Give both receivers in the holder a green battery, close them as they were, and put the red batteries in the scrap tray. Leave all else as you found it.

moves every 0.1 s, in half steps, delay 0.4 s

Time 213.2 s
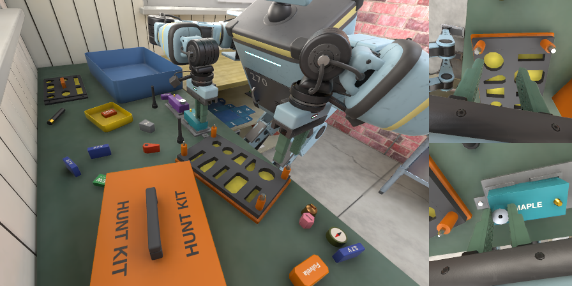C538 R494590400501600500460500591020e452534465 L544570335500600500417500444045e613538310

R500500500500604500500e501494498
R500500500500604500500
R500500500500604500500
R500500500500602500500e500496500
R499500502500602500500
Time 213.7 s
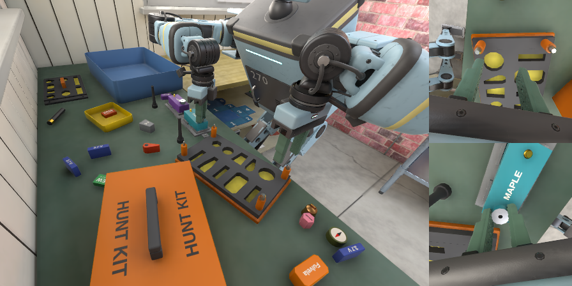C538 R494590400500600500554500584020e452532465 L544570335500600500417500444045e613537310

R500500500500604500500e499492502
R500500500500604500500
R500500500500604500500
R500500500500604500500e502486501
R500500500500604500500
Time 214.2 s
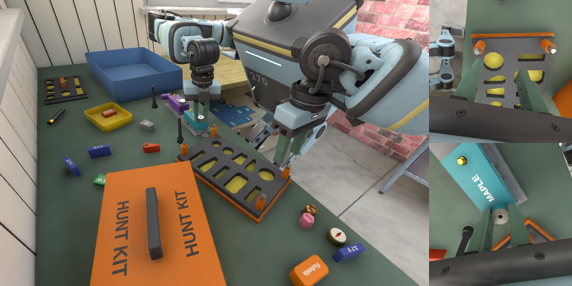C538 R494590400500600501600500502020e452531465 L544570335500600500417500444045e613538310

R500500500499602502500
R500502500500602500500
R500500500500604500500e500488500
R500500500500604500500
R500500500499604502500
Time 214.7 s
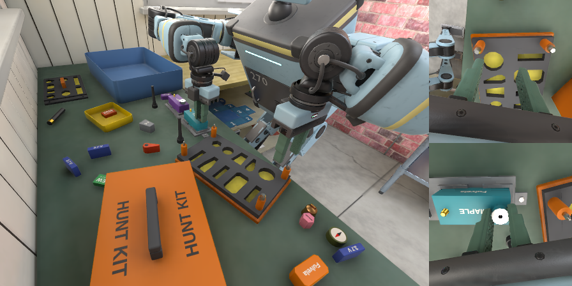C538 R494590400500600501557500418020e453529465 L544570335500600500417500444045e613537310

R500500500499604502500
R500502500500602500500e503486499
R500502500500580500500
R500500500502538501500
hold
